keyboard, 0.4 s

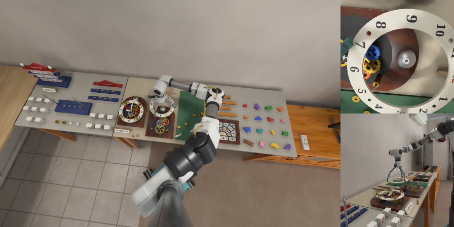R -80 1119 522, -2 100 -2, 52 3 85, 175, tips 0 -93 200, 100 57 187, -99 58 186. Base. Head -39 67. Camera 1228, 0 92 39, 100 0 0

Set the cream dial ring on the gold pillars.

> a10 r1 s88 q1 thumb 1 -1 0 index -1 1 0
